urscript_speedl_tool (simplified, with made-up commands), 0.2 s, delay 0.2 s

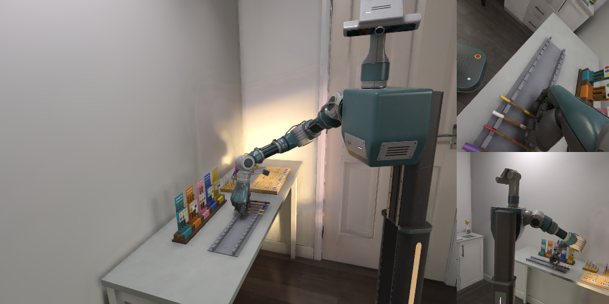R 50 601 1177, 12 95 29, -41 31 -86, 9, tips 17 30 106, 18 64 108, 6 43 74, -10 40 66, -21 39 60. Base. Camera 625, -1 26 97, 100 5 0

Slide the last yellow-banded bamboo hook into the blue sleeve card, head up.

speedl(in_tool([-0.001, 0.007, 0.022, 0.04, -0.02, 0.00]), a=5)
rq_move(239)
set_thumb([0.000, 0.017, -0.001])
set_index([0.002, -0.016, 0.001])
set_middle([0.000, 0.000, 0.000])
set_ring([0.000, 0.000, 0.000])
set_little([0.000, 0.000, 0.000])
set_base([0.000, 0.000, 0.00])
